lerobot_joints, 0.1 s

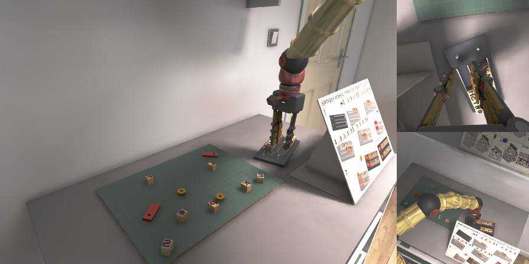R joints 38 37 26 72 -1 44 66, 566 -424 72, 0 -1 -100, 97 -23 0, 34. Torso joints 244. Base. Camera 307 345 445, 59 -70 -40, -77 -64 -1
{"j1.pos": 38.2, "j2.pos": 37.2, "j3.pos": 26.1, "j4.pos": 71.8, "j5.pos": -0.6, "j6.pos": 44.2, "j7.pos": 65.7, "grip.pos": 25, "t1.pos": 244.4, "forward.pos": 0.0, "left.pos": 0.0, "turn_left.pos": 0.0}

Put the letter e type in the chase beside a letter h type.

{"j1.pos": 34.1, "j2.pos": 31.5, "j3.pos": 29.2, "j4.pos": 78.4, "j5.pos": -0.1, "j6.pos": 40.5, "j7.pos": 85.9, "grip.pos": 25, "t1.pos": 244.3, "forward.pos": 0.2, "left.pos": 0.0, "turn_left.pos": 0.0}
